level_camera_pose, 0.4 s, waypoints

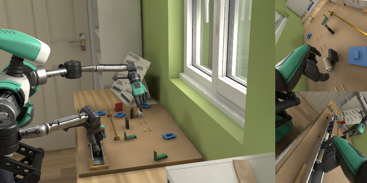R -197 639 1265, 16 99 4, -19 -1 98, 34, tips 15 12 124, 15 77 125, 6 45 63, -10 43 56, -22 42 51. L -13 618 1703, 15 99 2, -21 1 98, 44, tips 15 -6 124, 15 -87 125, 6 -43 74, -10 -40 66, -21 -39 59. Base. Camera 686, -1 30 96, 100 4 0
R451660566516599504481499598034t500500500i500500500m500500500r500500500l500500500 L497654676515599502479501598044t500500500i500500500m500500500r500500500l500500500 B500500500

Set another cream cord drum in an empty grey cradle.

R451660566516599504481499598018t501512499i501489499l501499501 L496656675514599503480500598044
